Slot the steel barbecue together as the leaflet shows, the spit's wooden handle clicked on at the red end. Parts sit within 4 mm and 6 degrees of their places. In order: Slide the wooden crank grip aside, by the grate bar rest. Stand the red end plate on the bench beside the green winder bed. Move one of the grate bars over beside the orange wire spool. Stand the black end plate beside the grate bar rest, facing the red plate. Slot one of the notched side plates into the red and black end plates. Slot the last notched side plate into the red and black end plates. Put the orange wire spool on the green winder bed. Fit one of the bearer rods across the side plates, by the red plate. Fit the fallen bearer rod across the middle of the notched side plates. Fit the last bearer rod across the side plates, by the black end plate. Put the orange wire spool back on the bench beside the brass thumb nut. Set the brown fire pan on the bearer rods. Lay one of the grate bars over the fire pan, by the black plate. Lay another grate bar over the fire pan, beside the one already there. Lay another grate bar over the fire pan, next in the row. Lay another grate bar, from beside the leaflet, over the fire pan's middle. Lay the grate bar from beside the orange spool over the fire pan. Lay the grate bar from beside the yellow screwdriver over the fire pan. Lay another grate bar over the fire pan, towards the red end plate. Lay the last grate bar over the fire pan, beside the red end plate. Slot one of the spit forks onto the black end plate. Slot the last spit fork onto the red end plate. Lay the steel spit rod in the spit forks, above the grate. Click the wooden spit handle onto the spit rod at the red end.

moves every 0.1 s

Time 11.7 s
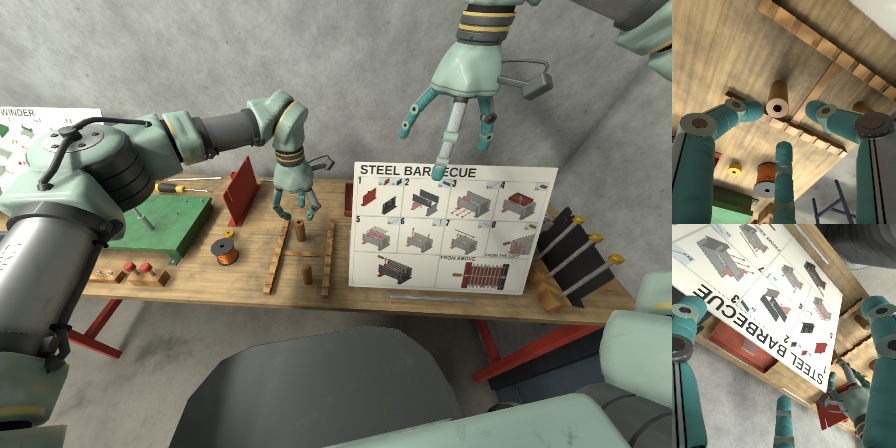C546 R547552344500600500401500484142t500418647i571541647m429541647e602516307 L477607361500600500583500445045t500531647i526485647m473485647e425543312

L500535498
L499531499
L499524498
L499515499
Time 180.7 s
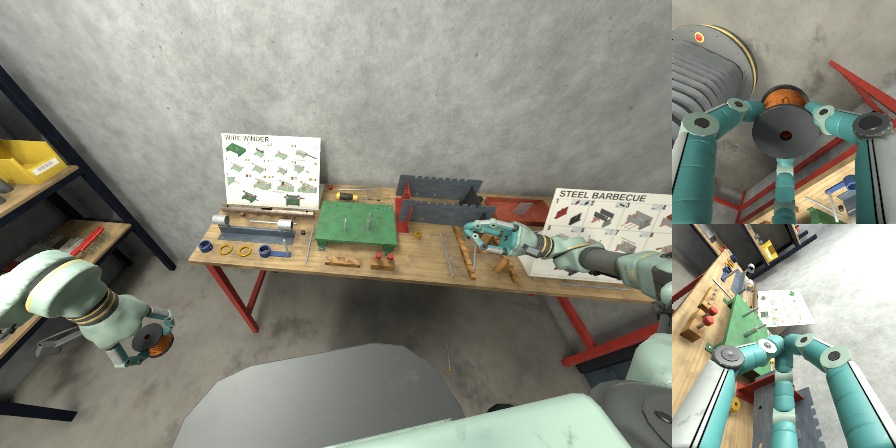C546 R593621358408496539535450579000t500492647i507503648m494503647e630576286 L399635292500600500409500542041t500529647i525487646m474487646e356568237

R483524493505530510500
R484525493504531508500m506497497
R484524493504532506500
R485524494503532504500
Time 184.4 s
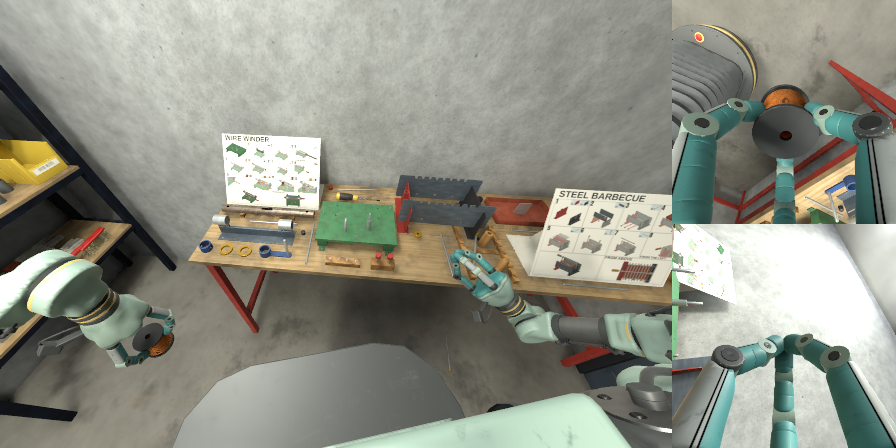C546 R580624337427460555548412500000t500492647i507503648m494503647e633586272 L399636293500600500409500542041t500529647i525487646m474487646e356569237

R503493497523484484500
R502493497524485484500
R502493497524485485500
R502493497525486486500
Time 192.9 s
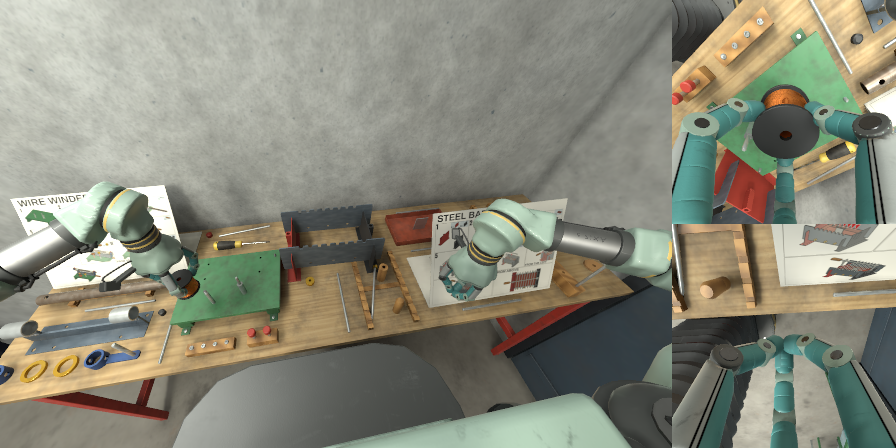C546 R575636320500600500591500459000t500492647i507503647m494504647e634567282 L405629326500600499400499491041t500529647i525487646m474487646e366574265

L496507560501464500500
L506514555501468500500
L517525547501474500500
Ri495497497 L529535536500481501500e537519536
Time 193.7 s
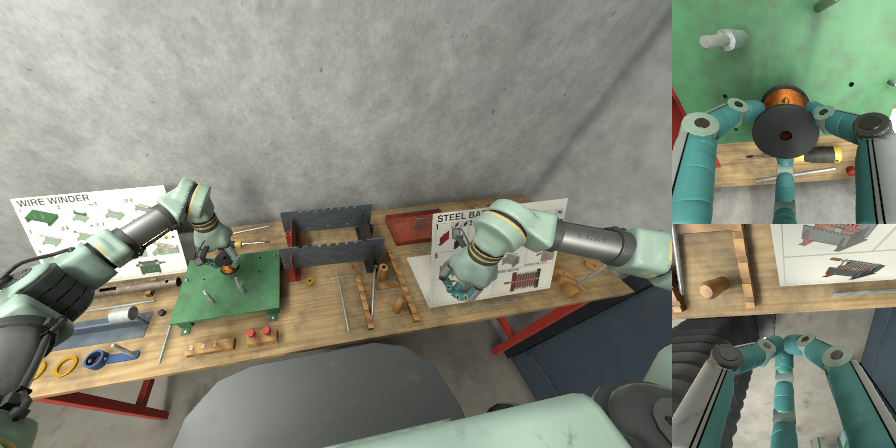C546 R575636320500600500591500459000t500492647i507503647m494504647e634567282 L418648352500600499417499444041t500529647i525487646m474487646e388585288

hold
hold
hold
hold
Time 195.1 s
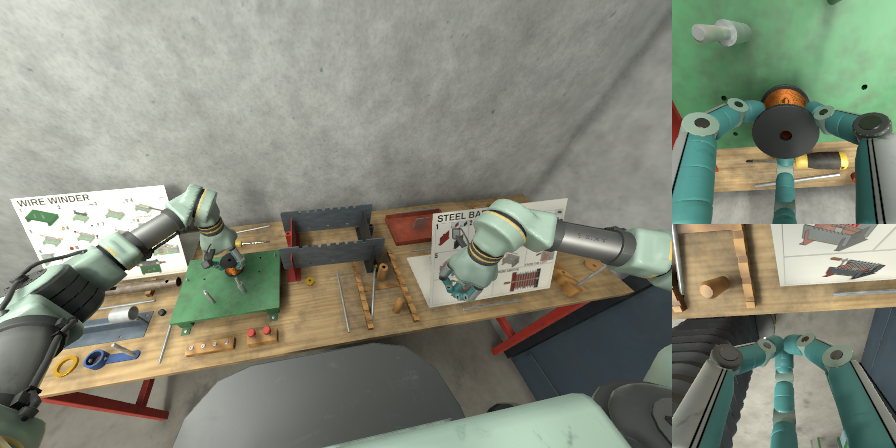C546 R575636320500600500591500459000t500492647i507503647m494504647e634567282 L419652353500600499417499444041t500529647i525487646m474487646e390587289

L501515499
L500509499
L500505499
L499506498
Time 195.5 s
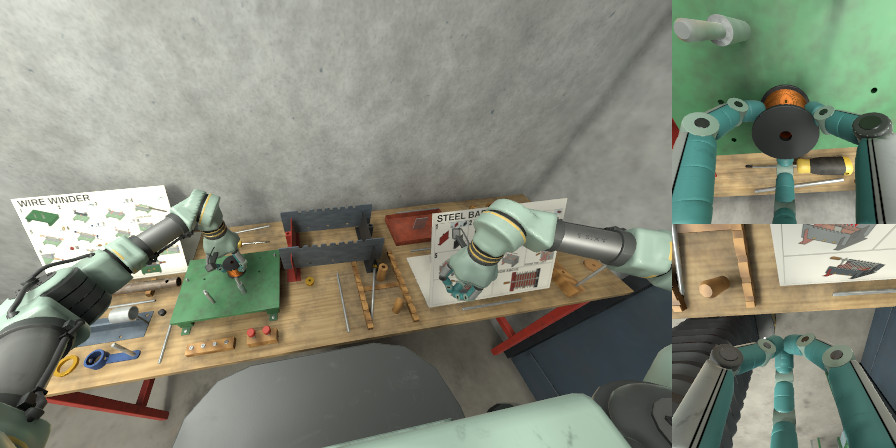C546 R575636320500600500591500459000t500492647i507503647m494504647e633567282 L420655354500600500417500444041t500529647i525487646m474487646e391589290

hold
hold
L497506497
hold
hold
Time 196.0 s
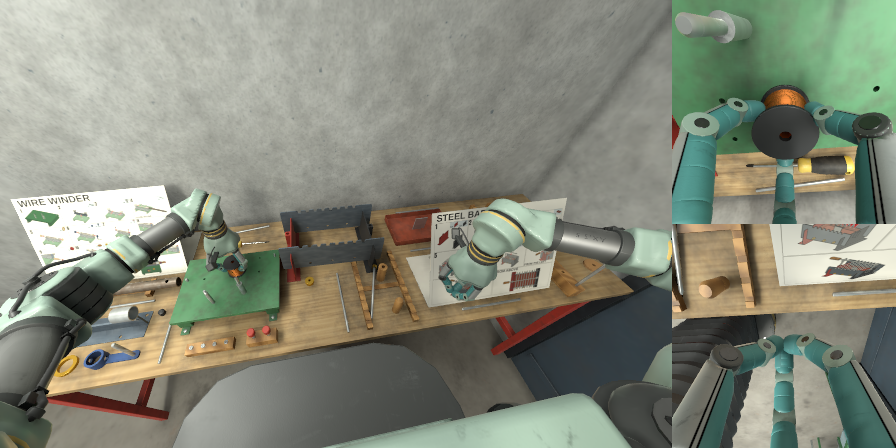C546 R575636320500600500591500459000t500492647i507503647m494504647e633567283 L420655355500600500417500444041t500528646i525487646m474487646e392589290

L498502497
L500499498
L500499499
hold
hold
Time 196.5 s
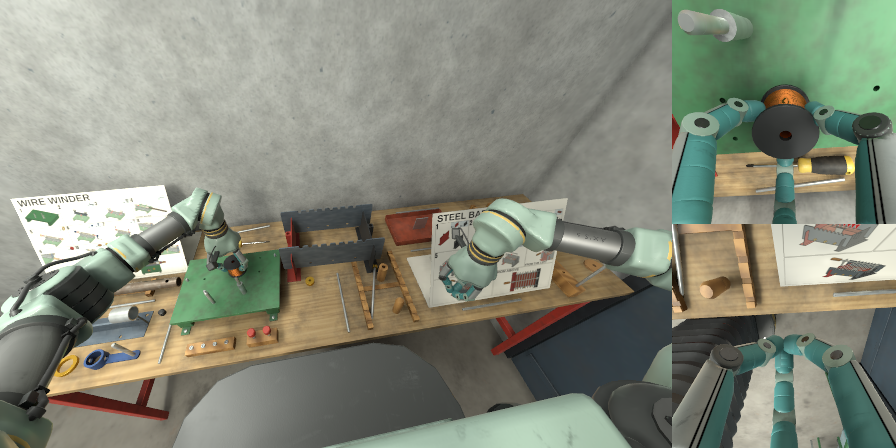C546 R575636320500600500591500459000t500492647i507503647m494504647e634567282 L420655354500600499417499444041t500529647i525487646m474487646e393589290

hold
Rt500499500i498499499m501500499 L499499498
Rt500480507i515509506m484509506
Rt500453507i536521507m465520508
Rt500436501i554531503m441534501
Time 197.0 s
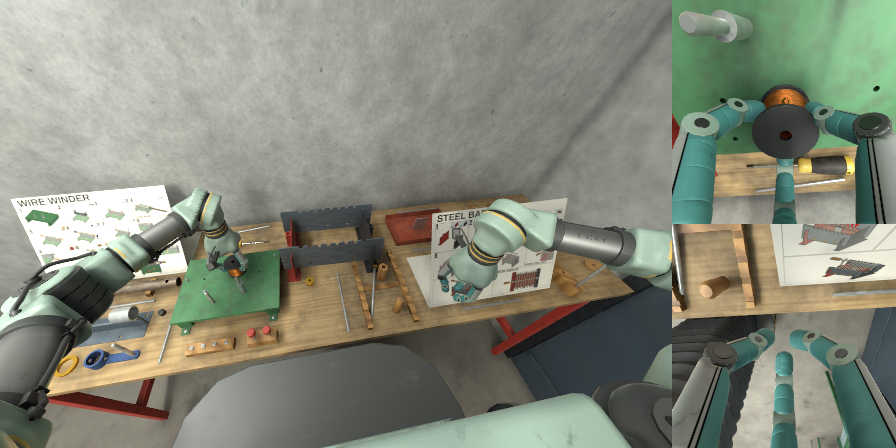C546 R575636320500600500591500459033t500472653i520511652m481511652e633567282 L420655354500600499417499444041t500529647i525487646m474487646e392589290

Rt500448495i550529496
Rt500472494i534520493m469518494
Rt500485495i517510494m484509494
Rt500493497
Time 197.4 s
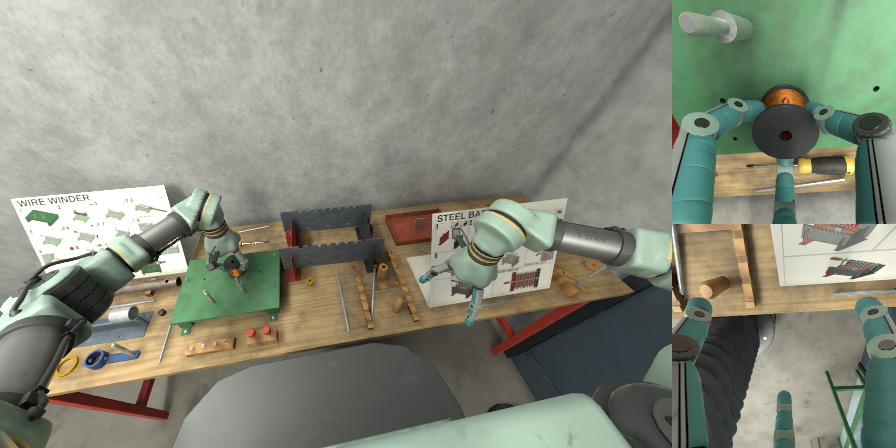C546 R575636320500600500591500459142t500420648i569539648m433539649e633567282 L420655354500600499417499444041t500529647i525487646m474487646e392589290

hold
Rt500509499i493497499m506496498 L499500499t500486495i488510495m512511495
Rt500513500i489495499m510494499 Lt500499500i499500500m501500500
Rt500513500 Lt500502500i501499500m499499500
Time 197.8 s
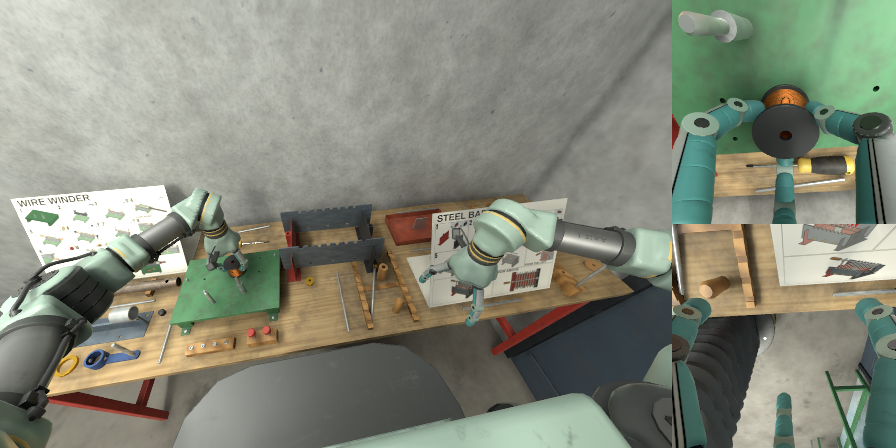C546 R575636320500600500591500459133t500425647i564537647m436537647e633567282 L420655354500600499417499444043t500530647i526487646m474486646e392589290

Rt500509500i492495499m508495499 Lt500502500i502499500m498499500
Rt500507500i490494500m510494500 Lt500503500i503499500m497499500
Rt500505500i490494500m510494500 Lt500507500i507496500m493496500
Rt500505500i489494500m510494500 Lt500514500i513492500m487493500
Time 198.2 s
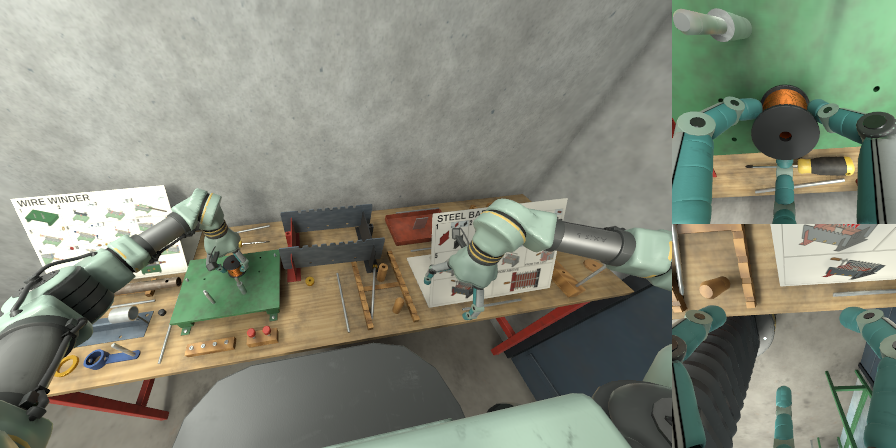C546 R575636320500600500591500459109t500435647i553531647m447531647e634567282 L420655354500600499417499444051t500534647i529485647m471484646e393589290

Rt500506500i490494500m510494500 Li511493500m490493500
Rt500507500i490494500m510494500 Li507495500
Rt500508500i490494498m510494499
Rt500509499i490494494m510494494
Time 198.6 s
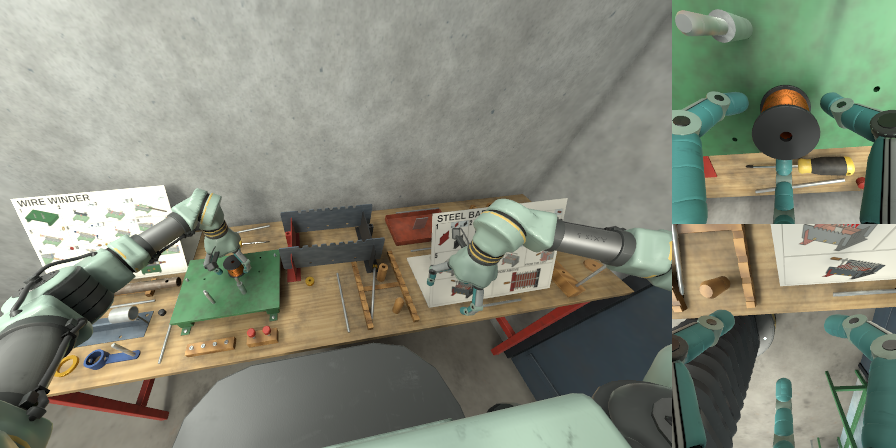C546 R575636320500600500591500459086t500443647i541524646m458524646e634567282 L420655354500600499417499444075t500546647i539478647m461477646e392589290

Rt500509500i490494491m510494491
Rt500509500i488493488m512494488 Lm499500500
Rt500512495i490494491m510494491
Rt500512491i491495495m510495495
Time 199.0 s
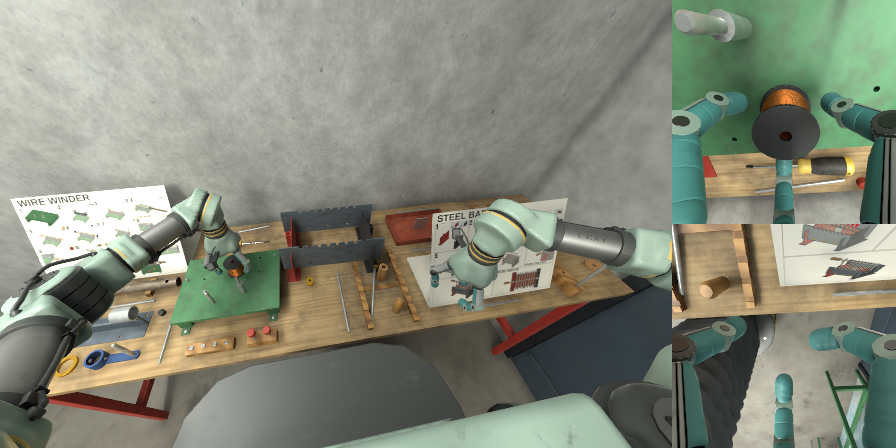C546 R575636320500600500591500459056t500456646i527515634m473516635e634567282 L420655354500600499417499444076t500546647i540477647m461477646e392589290

Rt500511488i492495498m509495498
Rt500512490i495497499m505497499
Rt500509494i496498500m505497499
Rt500507498i496498500
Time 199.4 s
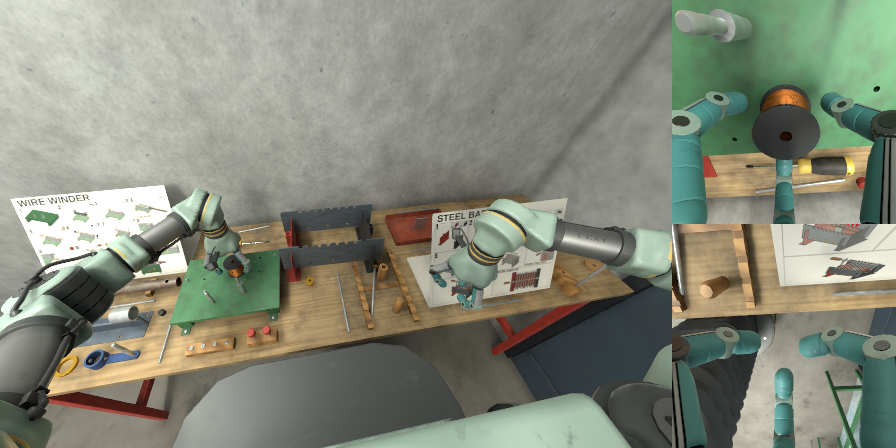C546 R575636320500600500591500459034t500471633i520511632m480511633e634567282 L420655354500600499417499444076t500546647i540477647m460477646e392589290

Rt500505499m503498500
Rt500505500
Rt500505500
Rt500503500i498499499m502499499
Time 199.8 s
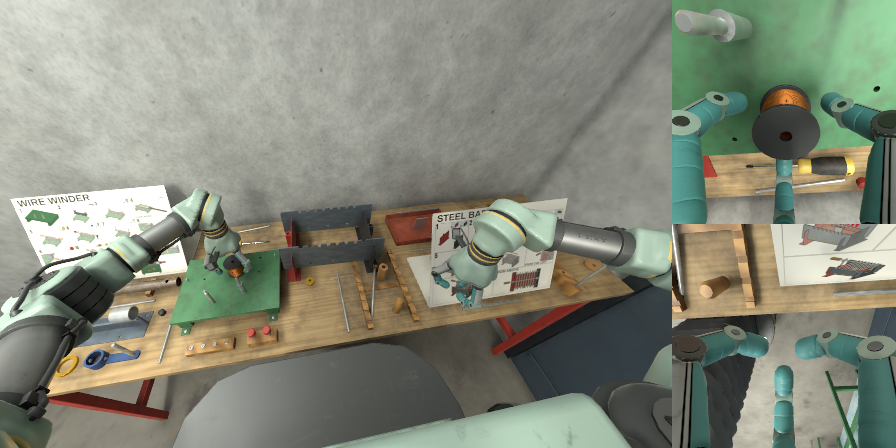C546 R575636320500600500591500459025t500477632i517510632m483510632e634567282 L420655354500600499417499444076t500546647i540477647m460477646e392589290

Rt500506497i492496495m507496495
Rt500501499i498499499m502499499
Rt500504498i495497497m505497497
Rt500499502i505502503m496502503
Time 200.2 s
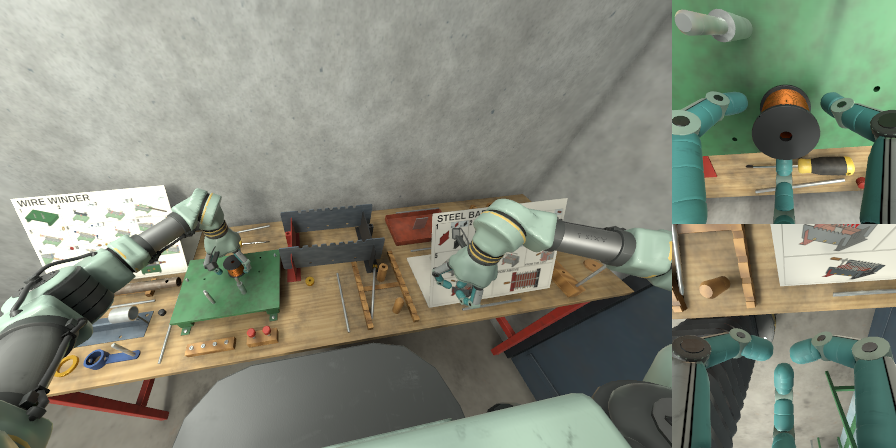C546 R575636320500600500591500459015t500481631i512507630m488507630e634567282 L420655354500600499417499444076t500546647i540477647m460477646e392589290

Rt500500502
hold
hold
hold
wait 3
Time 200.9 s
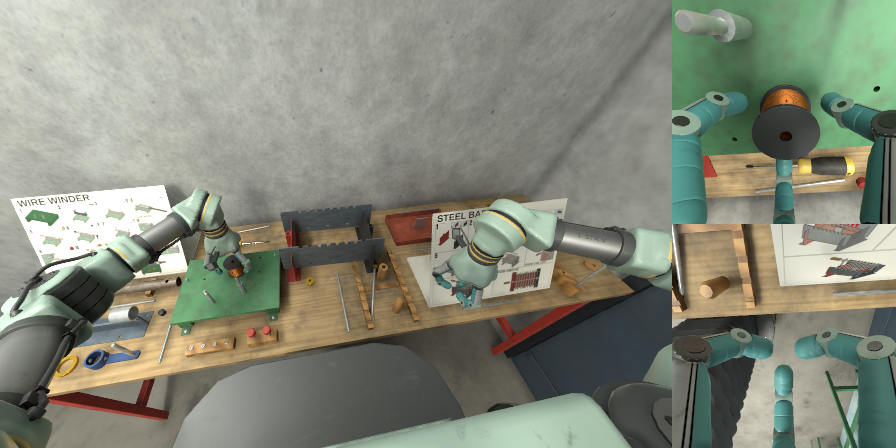C546 R575636320500600500591500459023t500481633i517509632m483509633e634567282 L420655354500600499417499444076t500546647i540477647m460477646e392589290

R496499498501496500500 L500496498
R490501498503490501500 L500491498
R482503497505481502500 L499483499
R475504497507473503500 L499476499
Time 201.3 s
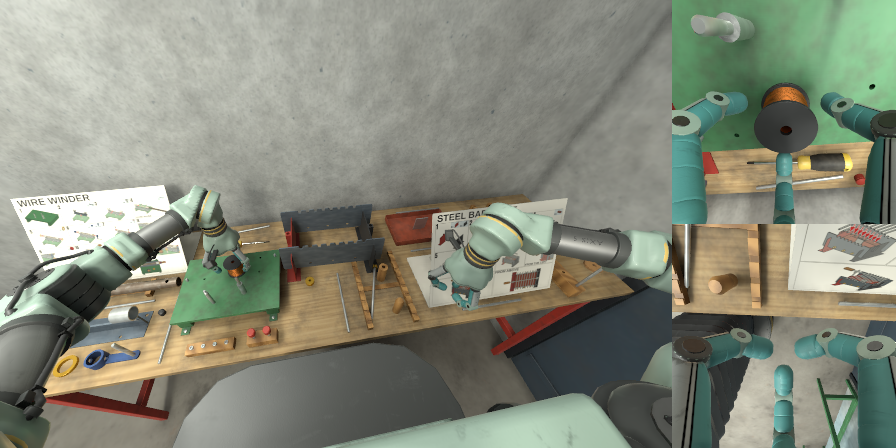C546 R571637320498600504596503472023t500481633i517509632m483509633e633567283 L420652354500600499417499444076t500546647i540477647m460477646e392588290

R470505497509468504500 L499473499
R469506498510465505500 L500475499
R468507502509465506500 L500482498
R469507509508465507500
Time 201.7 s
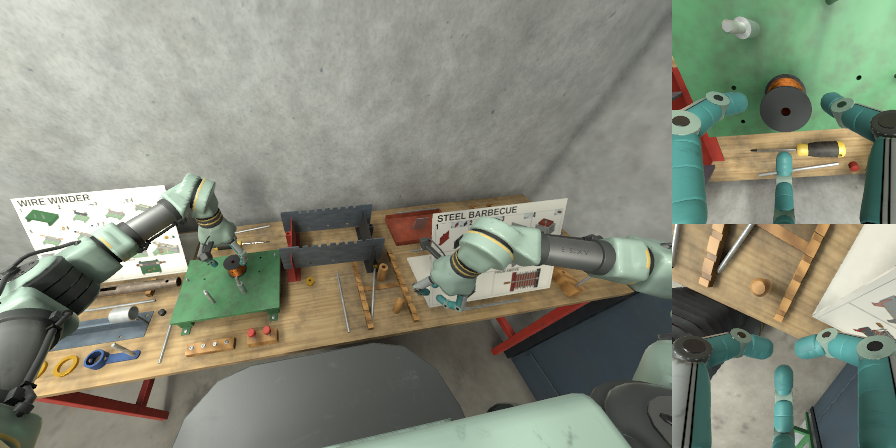C546 R560639321489599512599509514023t500481633i517509632m483509633e631570285 L420644354500600499417499444076t500546647i540477647m460477646e390583291

R470508518507465507500
R471509526506465508500
R471510531506465509500
R471510535506465510500
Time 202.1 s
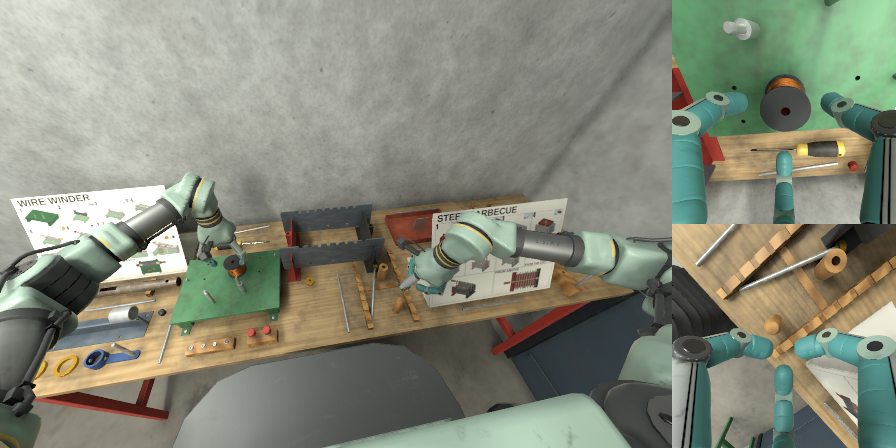C546 R550643330474596511582516555023t500481633i517509632m483509633e627574290 L420644354500600499417499444076t500546647i540477647m460477646e390583291

R473509532505468509500
R477507527504473507500
R484505518503481505500
R491502509
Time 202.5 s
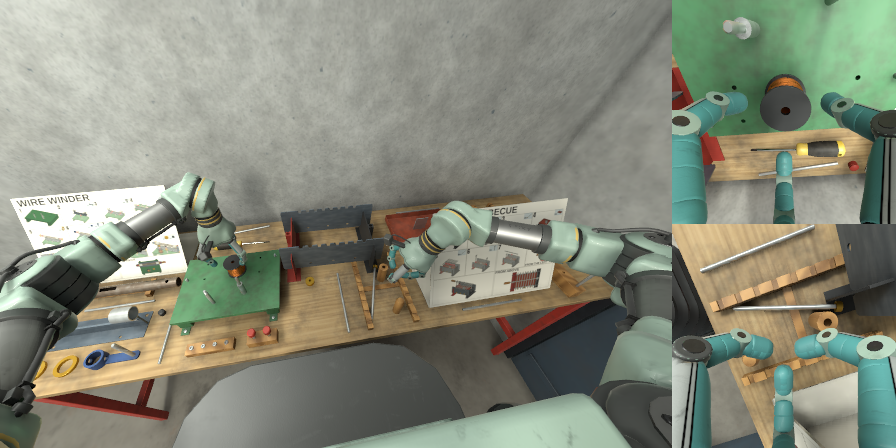C546 R542646339463593505560519578023t500481633i517509632m483509633e622577297 L420644354500600499417499444076t500546647i540477647m460477646e390583290

R497500502501496501500
R500498499
hold
hold
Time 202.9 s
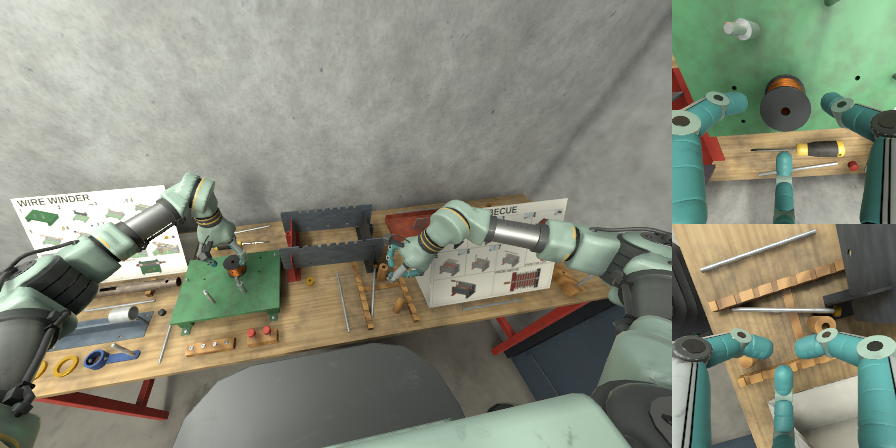C546 R542646339463593505558519579023t500481633i517509632m483509633e621577298 L420644354500600499417499444076t500546647i540477647m460477646e390583290

R496508499
R491519500
R485533500500501500500
R482541501
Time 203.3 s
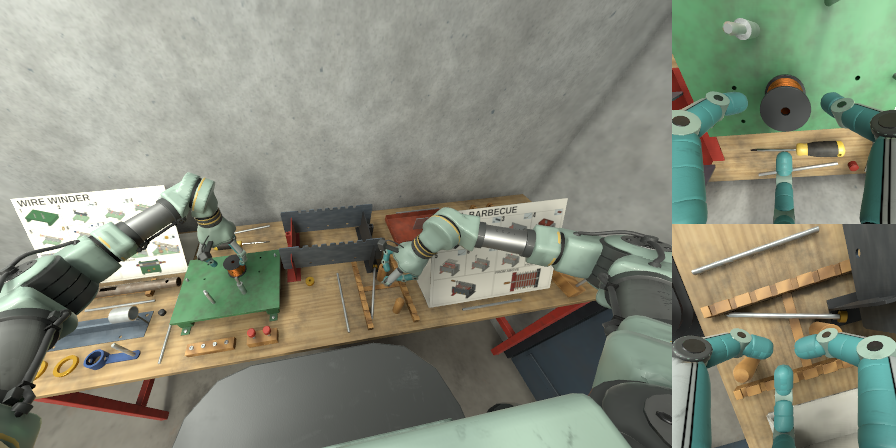C546 R539654340463593505559519579023t500481633i517509632m483509633e619580299 L420644354500600499417499444076t500546647i540477647m460477646e390583290

R480545501501501500500
R481545501501501500500
R482542501
R485537501
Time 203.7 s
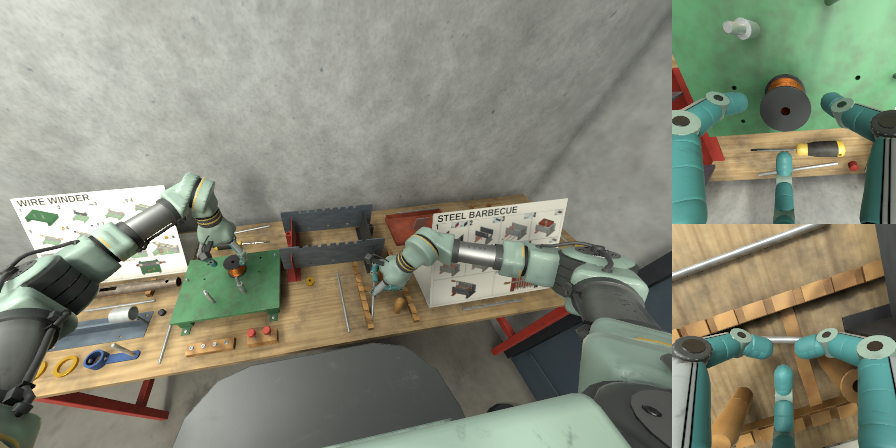C546 R532670341463593506560519578023t500481633i517509632m483509633e611590301 L420644354500600499417499444076t500546647i540477647m460477646e390583290

R489526500
R493516500
hold
L500498499
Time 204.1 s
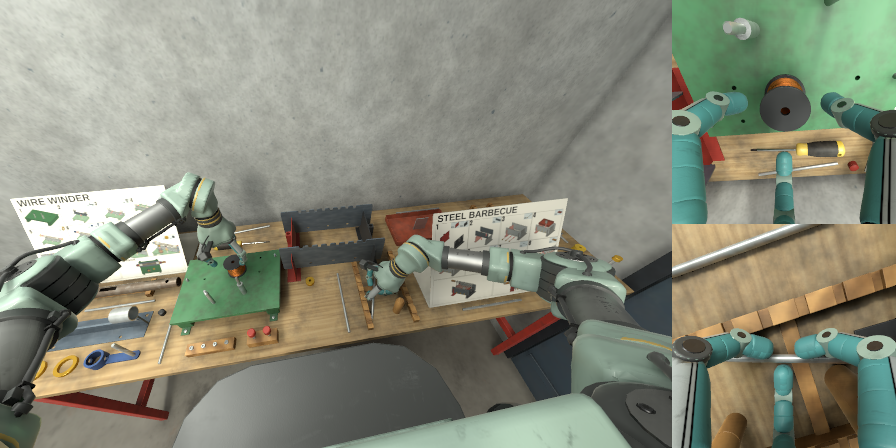C546 R530675341463593506560519578022t500481633i517509632m484509632e607595302 L420644354500600499417499444076t500546647i540477647m460477646e390583290

hold
hold
Rt500506500i496498500m504498500
hold
Ri496498500
